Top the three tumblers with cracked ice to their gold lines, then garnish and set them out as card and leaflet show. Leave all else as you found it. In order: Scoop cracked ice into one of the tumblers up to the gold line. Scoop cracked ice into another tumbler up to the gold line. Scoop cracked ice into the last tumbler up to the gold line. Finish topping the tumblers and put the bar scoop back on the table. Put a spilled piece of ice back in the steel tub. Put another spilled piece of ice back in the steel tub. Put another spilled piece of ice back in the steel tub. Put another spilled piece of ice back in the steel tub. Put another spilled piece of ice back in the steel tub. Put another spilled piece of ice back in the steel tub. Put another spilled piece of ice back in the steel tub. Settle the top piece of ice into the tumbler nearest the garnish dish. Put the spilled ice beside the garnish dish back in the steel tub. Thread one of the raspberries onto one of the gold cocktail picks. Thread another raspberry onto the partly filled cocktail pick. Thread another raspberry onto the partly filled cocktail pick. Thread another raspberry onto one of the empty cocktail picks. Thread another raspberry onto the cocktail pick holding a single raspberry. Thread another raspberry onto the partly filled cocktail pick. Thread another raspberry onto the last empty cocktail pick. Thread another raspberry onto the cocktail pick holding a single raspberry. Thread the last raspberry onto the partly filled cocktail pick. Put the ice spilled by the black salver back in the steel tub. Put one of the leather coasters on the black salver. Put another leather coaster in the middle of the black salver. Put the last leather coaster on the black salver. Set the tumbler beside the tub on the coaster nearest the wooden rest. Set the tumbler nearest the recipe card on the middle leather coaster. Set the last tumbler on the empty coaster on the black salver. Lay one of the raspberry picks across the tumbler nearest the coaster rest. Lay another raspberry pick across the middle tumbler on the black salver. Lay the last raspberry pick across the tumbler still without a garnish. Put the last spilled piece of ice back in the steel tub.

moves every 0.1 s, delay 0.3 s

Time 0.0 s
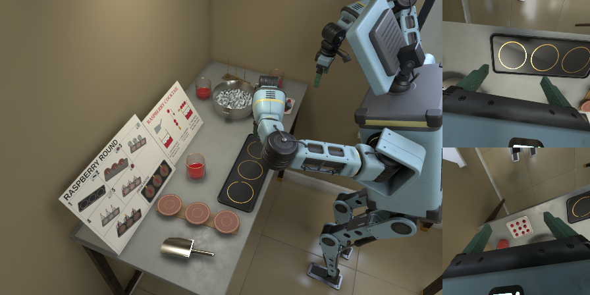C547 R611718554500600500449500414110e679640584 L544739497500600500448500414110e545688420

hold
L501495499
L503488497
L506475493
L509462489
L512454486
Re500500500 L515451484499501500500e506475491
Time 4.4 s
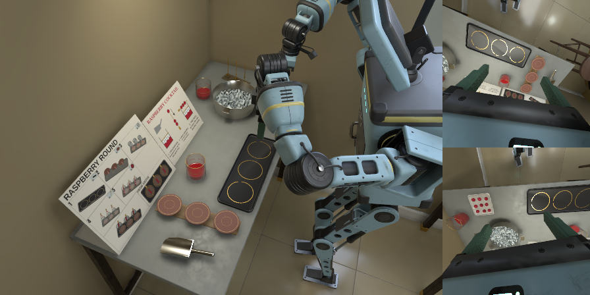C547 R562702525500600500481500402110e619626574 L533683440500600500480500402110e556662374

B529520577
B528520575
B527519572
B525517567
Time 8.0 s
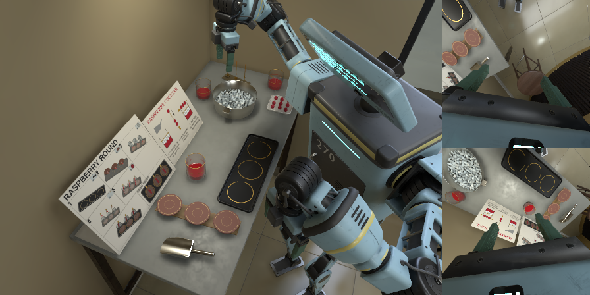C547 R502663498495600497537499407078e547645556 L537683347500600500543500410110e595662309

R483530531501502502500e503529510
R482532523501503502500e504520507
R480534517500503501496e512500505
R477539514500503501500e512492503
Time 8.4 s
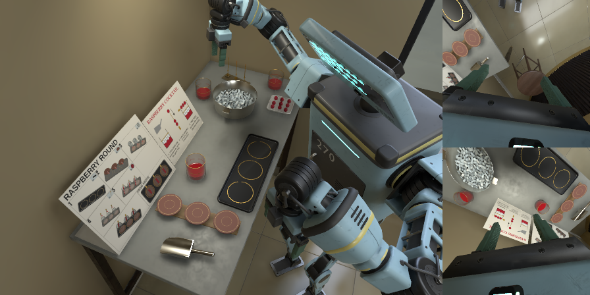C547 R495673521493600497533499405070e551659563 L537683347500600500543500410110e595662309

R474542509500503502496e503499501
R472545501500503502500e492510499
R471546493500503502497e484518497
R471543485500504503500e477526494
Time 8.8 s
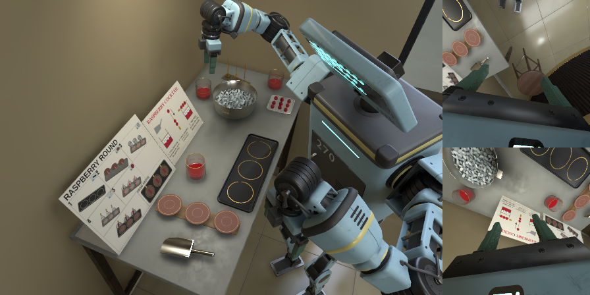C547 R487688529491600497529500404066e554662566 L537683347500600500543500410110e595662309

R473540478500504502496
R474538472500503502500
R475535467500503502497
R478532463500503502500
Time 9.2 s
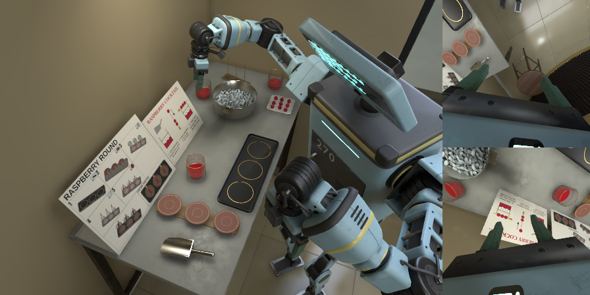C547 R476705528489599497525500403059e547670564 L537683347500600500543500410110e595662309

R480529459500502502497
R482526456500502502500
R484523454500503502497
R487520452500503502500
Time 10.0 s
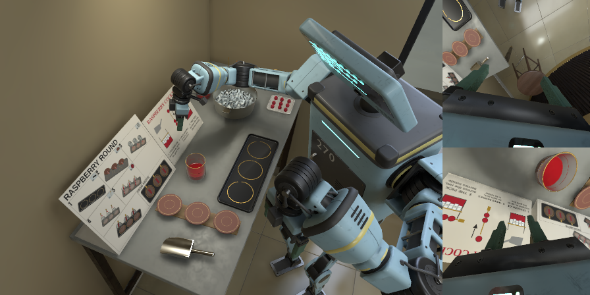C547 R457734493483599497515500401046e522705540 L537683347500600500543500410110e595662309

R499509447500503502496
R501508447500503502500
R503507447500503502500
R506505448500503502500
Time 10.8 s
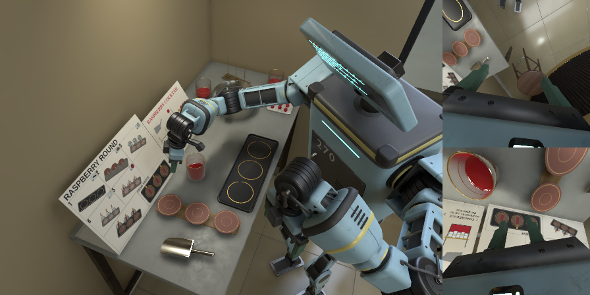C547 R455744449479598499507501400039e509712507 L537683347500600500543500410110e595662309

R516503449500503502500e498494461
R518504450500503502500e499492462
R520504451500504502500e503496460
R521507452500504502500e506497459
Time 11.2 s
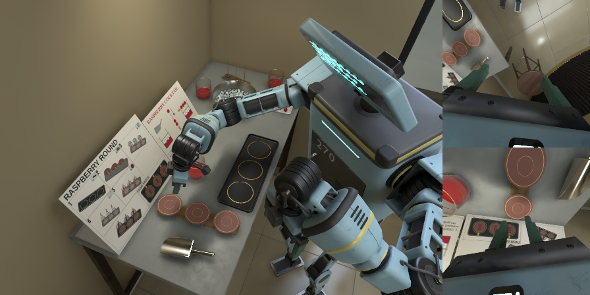C547 R460745423475597500502500400036e507712490 L537683347500600500543500410110e595662309

R521508453500504503500e507493461
R522511454500504503500
R522516456500505503500
R519520460500505504500
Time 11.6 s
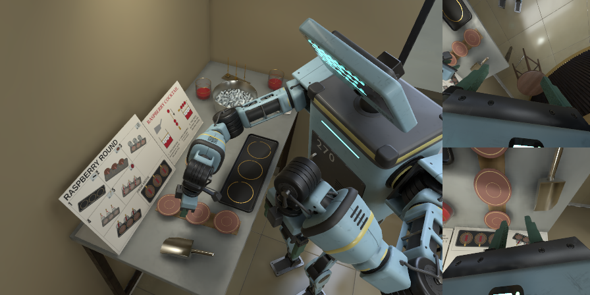C547 R469748401473596501497500400036e508709472 L537683347500600500543500410110e595662309

R515521467500505503500
R510517477499504502500
R505511486499502502500
hold
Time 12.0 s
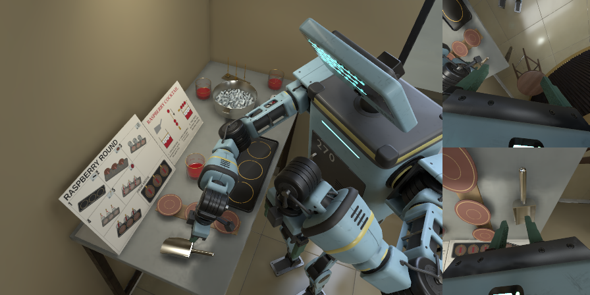C547 R478755382468595504489501401036e514708454 L537683347500600500543500410110e595662309

hold
hold
R500500500
R500503500500501500500
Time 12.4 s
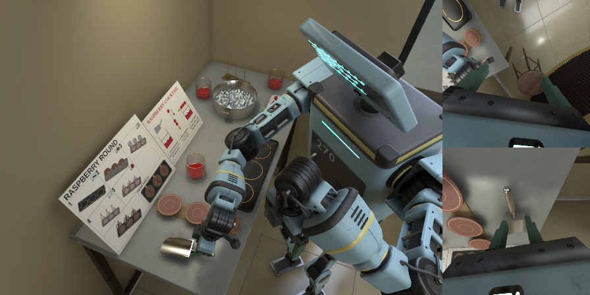C547 R482760375466594505485500401036e519709446 L537683347500600500543500410110e595662309

R500509502500502500500
R499516504500503500500
R498523505500504500500
R498526504500504500500
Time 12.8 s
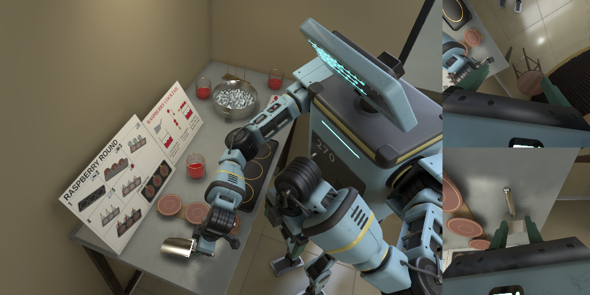C547 R481761375466594505484500401036e519709446 L537683347500600500543500410110e595662309

R499524502
R500519500
R500513500
R500507500
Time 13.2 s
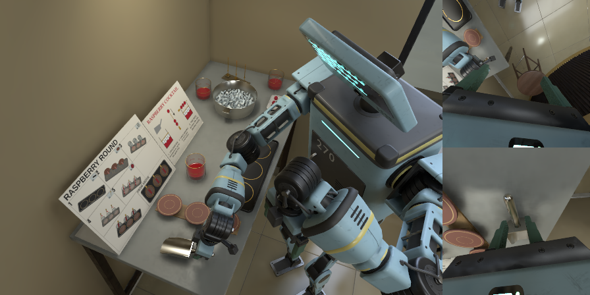C547 R481771377467594507479500402036e520713446 L537683347500600500543500410110e595662309

hold
hold
R500500500500500500464
R500500500
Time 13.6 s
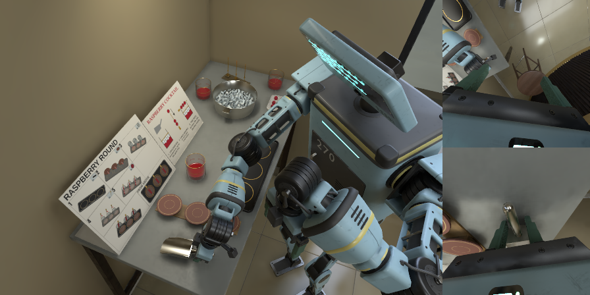C547 R481776377467594507479500402036e522715445 L537683347500600500543500410110e595662309

hold
hold
hold
hold
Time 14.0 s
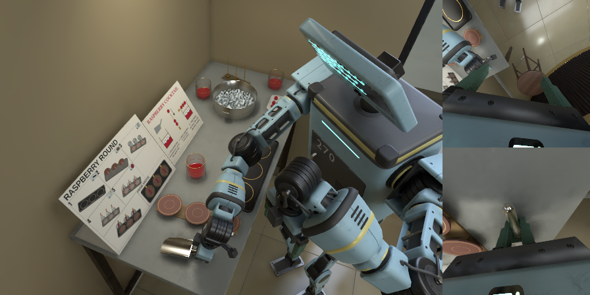C547 R481776377467594507479500402018e522715445 L537683347500600500543500410110e595662309

R500494500
R500487501e498499503
R500479506
R502476515
R502478530500501500500e478496534
R502483543500502499500e476497546
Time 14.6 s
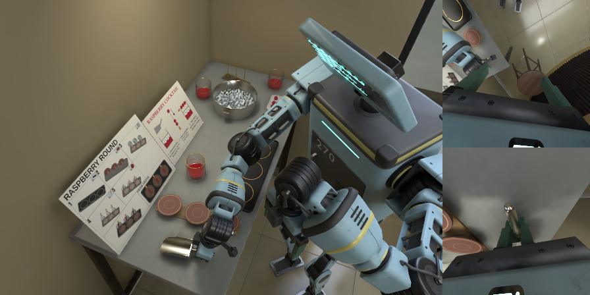C547 R481773377467594507479500402015e521714446 L537683347500600500543500410110e595662309

R501485550500503498500e479499550
R500486553501504498500e481493551
R499486553501505498500e484491550
R498485552500505498500
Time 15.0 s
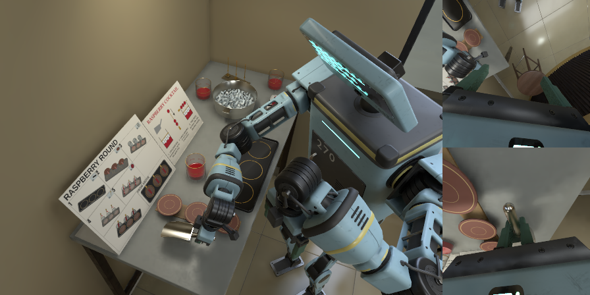C547 R482764389467594507478499402015e513713460 L537683347500600500543500410110e595662309

R497485553500506498500
R495484553500507498500e495484548
R496485553500507498500e497482548
R496484552499508497500
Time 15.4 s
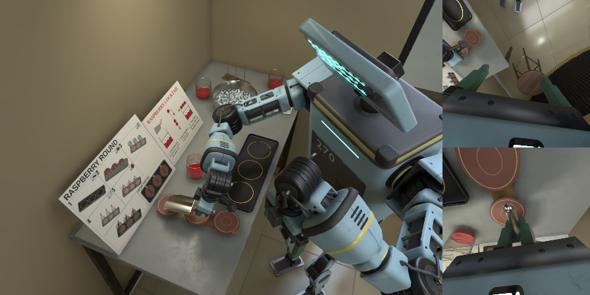C547 R481758409469595508473499404015e506711483 L537683347500600500543500410110e595662309

R497487552499509497500
R497485552499509497500
R500486553499509497500
R501486553499510497500
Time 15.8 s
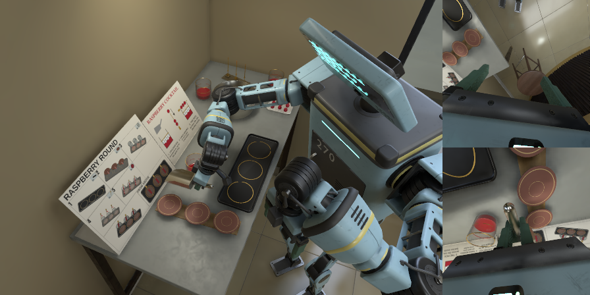C547 R479750435473596510462499408015e505705504 L537684347500600500543500410110e595662309

R503486552499511497500
R506487551499512497500
R510488551498513496500
R512489551497513496500
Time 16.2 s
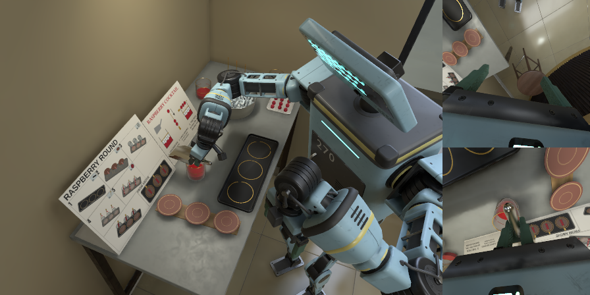C547 R479744458479597512449499414015e510700525 L537683347500600500543500410110e595662309

R515490551497514497500
R519491550497515497500
R522492548497515497500
R524493546497515497500
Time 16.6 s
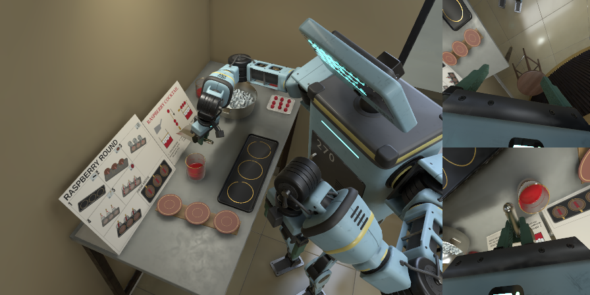C547 R482738481486598512434499425015e521693544 L537683347500600500543500410110e595662309

R527494545496516496500
R529494544495517497500
R531495542495518497500
R532496539495518497500
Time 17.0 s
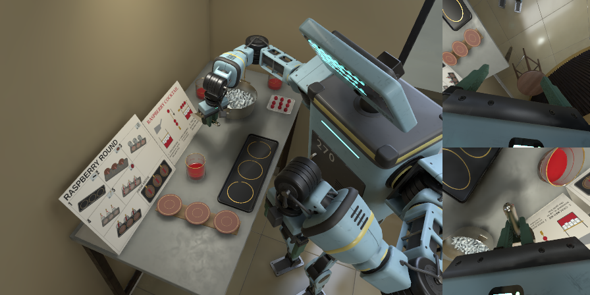C547 R492735502492599510418499442015e539682561 L537683347500600500543500410110e595662309

R532497537495518498500
R531496536495517498500e555479505
R526494537493513498500e552487502
R520492540490508498500
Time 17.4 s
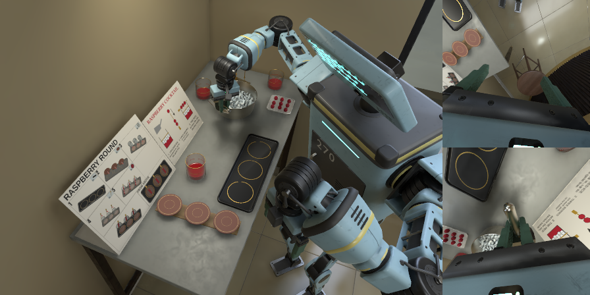C547 R505732521499600503406500466015e563666570 L537683347500600500543500410110e595662309

R513489543488504498500
R509487544487501498500
R505489535489500499500
R503492523493500499500
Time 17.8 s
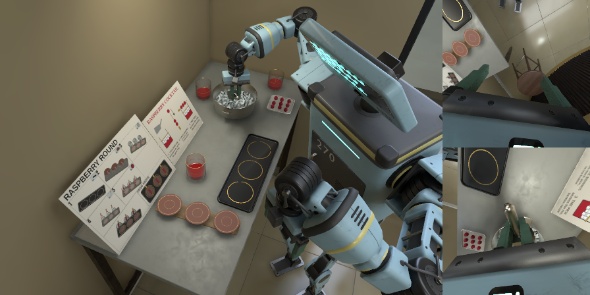C547 R517730538501600491401500486015e586659571 L537683347500600500543500410110e595662309

R502496512
R500499503500500500500
hold
R500500500
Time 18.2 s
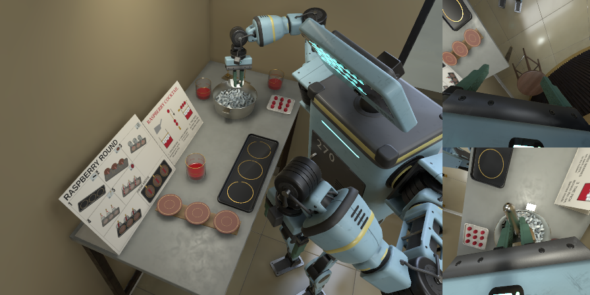C547 R520725554503597475401500487015e594660570 L537683347500600500543500410110e595662309

R500501499
R501506494497500499500
R503513488493500499500
R504520482489500499500e500514504
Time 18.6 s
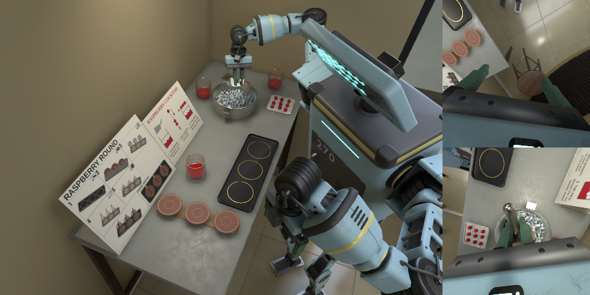C547 R520725554503597475401500487015e594660570 L537683347500600500543500410110e595662309

R505524479487500498500e498517504
R503521486489500499500
R501515496493500499500
R500510502495500500500
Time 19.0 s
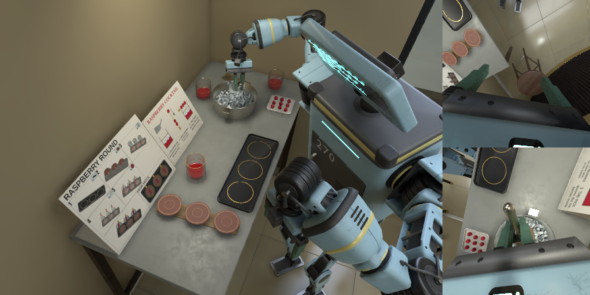C547 R521731549505594465401500487015e594664571 L537683347500600500543500410110e595662309

R500510504496500500500
R499510505497500500500
R499510505497500499500
R499509504
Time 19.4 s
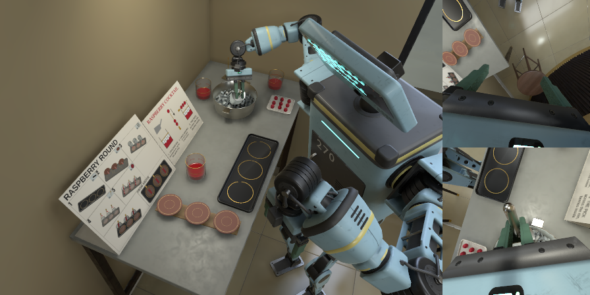C547 R522738546506588453401500487015e592668572 L537683347500600500543500410110e595662309

R500509504
R500508503501500500500
R500508502502500501500
R500509501503500501500
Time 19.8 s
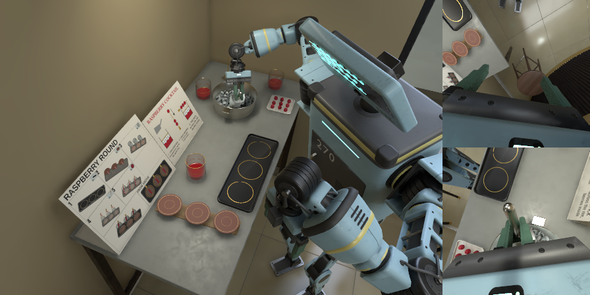C547 R522742548507586450401500487015e590670573 L537683347500600500543500410110e595662309

R500508501504500500500
R500508502504500500500
R500508502503500500500
R500509502503500500500
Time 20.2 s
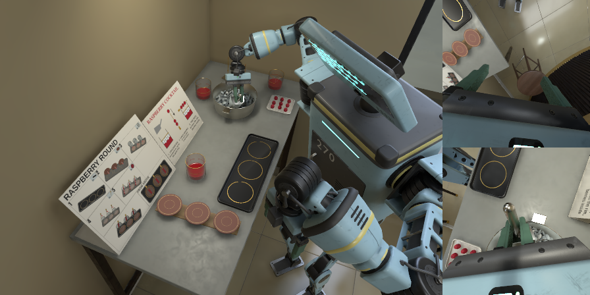C547 R522746549506587452401500487015e590670573 L537683347500600500543500410110e595662309

R500509503504500500500
R500508504504500500500
R499508505505501501500
R499509508507501501500
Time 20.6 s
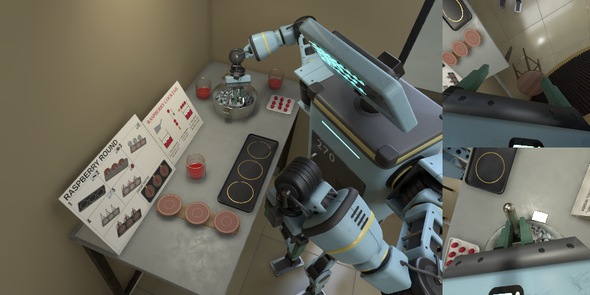C547 R522750550506590457401500486015e589670573 L537683347500600500543500410110e595662309

R499510510508500501500
R499511510509500501500
R499511510509500501500e498499500
R499511509509500501500
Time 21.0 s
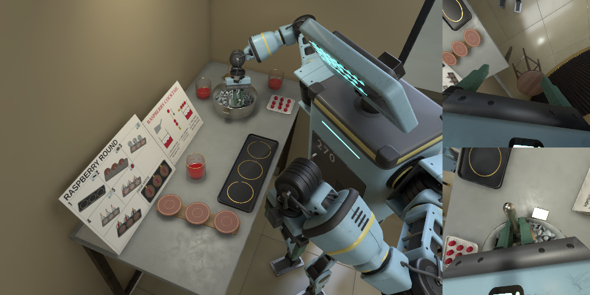C547 R521752552505594465401500487015e588668572 L537684346500600500543500410110e595662309

R499510508508500501500
R499508509507500501500
R499507510506500501500
R499507510506500501500
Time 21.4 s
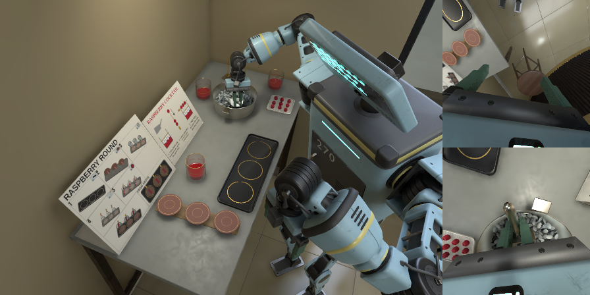C547 R521756555503598479401500487015e587667572 L537683347500600500543500410110e595662309

R499506510505500500500
R499505509504501500500
R499505509504501501500
R499504508503500501500
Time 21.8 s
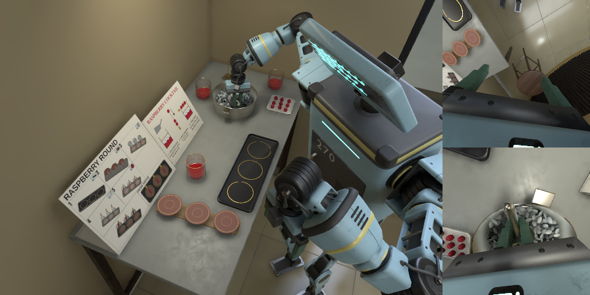C547 R520759559501599489401500486015e585665572 L537683347500600500543500410110e595662309

R499503507502500500500
R499502506502500500500
R500501504503500500500
R500499500505500500500
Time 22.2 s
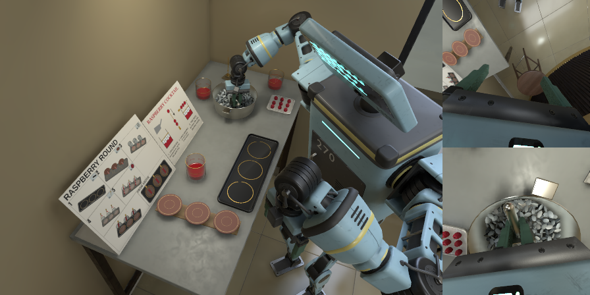C547 R520761563501600495401500487015e584665572 L537683347500600500543500410110e595662309

R500495498507500501500
R500492496509500502500
R501491495511500502500e501495499
R502490495513500501500
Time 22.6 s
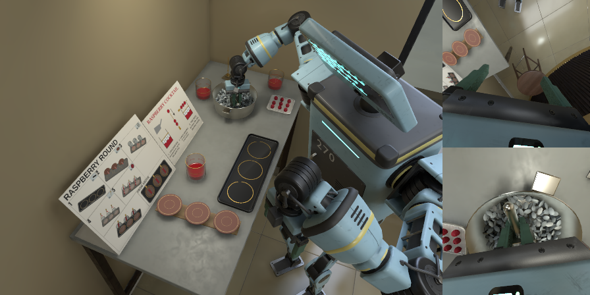C547 R520762564501600499401501487015e583664572 L537683347500600500543500410110e595662309

R502490495514500501500
R501491495516500501500
R501492494518500502500
R501490493519500502500
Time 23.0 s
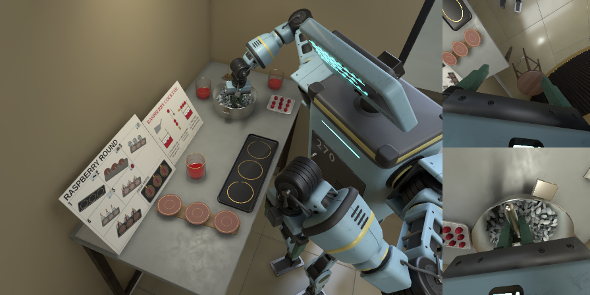C547 R520758562498599515401500487015e583662571 L537683347500600500543500410110e595662309

R501486491519500502500e483507500
R503486489517502502500
R506487488514505501500
R512492490509510500500
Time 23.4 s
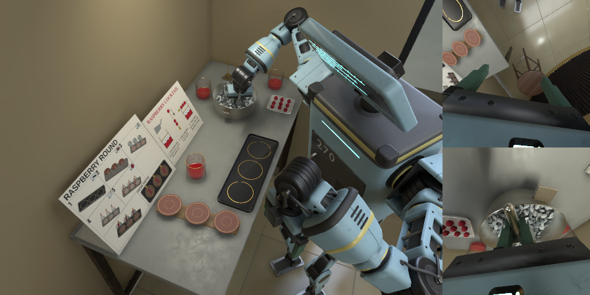C547 R521755559495593536401500487015e577660571 L537683347500600500543500410110e595662309

R517497492504515500500
R519500493501518500500
R519500493500519499500
R519500493500519499500
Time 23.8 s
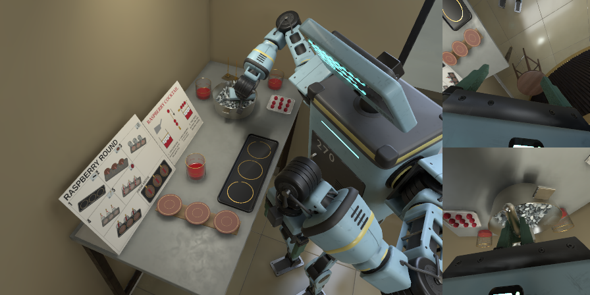C547 R523749554497582558400500496015e570664571 L537683347500600500543500410110e595662309

R519500493500518499500
R519501493501518499500e500505502
R519501493501519500500
R519500492500519500500
